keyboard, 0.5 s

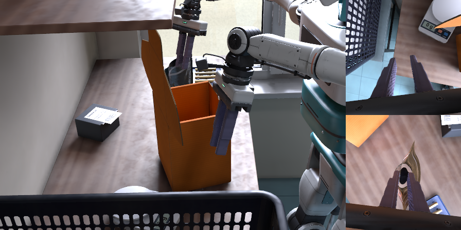R -20 828 1630, -22 94 -26, -76 0 65, 18. L 63 713 973, -25 96 -15, -25 9 96, 30. Base. Camera 1045, -3 54 84, 100 6 0

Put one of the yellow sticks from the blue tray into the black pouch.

R> d5 r48 w1 e4 j2 z5
